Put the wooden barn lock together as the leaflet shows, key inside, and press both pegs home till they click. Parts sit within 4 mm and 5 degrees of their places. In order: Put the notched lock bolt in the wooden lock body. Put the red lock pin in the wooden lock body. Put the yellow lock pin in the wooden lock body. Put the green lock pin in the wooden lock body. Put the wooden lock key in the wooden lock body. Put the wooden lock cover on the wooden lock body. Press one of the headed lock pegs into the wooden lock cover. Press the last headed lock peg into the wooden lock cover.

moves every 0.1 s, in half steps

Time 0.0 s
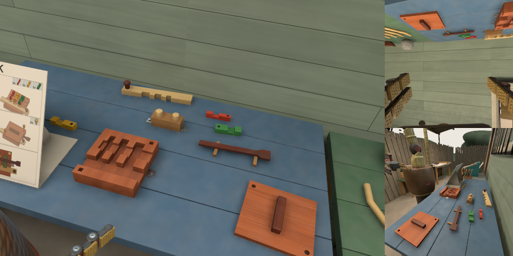C541 R494596294549526583414503550132e452474243

R497498499500500500460
R496500512500496500460
R495504532498490501460
R491512566498480504500
R490522598497472507500
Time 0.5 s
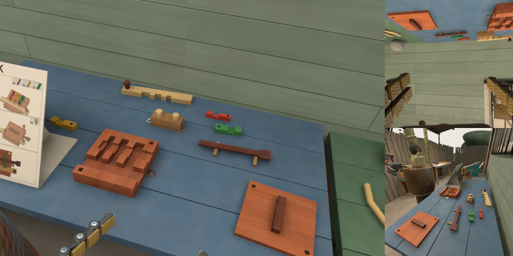C541 R493597300543527586410502544131e455475246

R487528619494464506500
R486528624493460507460
R483526624491458508460
R480526623490458507460
R482524622487458506465
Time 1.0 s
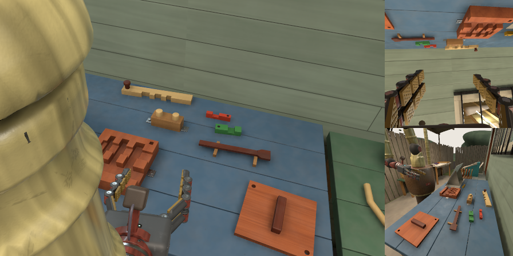C541 R489606334505536593400496506086e470477269

R482524622486458507500
R482524622484456505500
R482524622483456504500
R482524622479456502500
R483522619478456500500
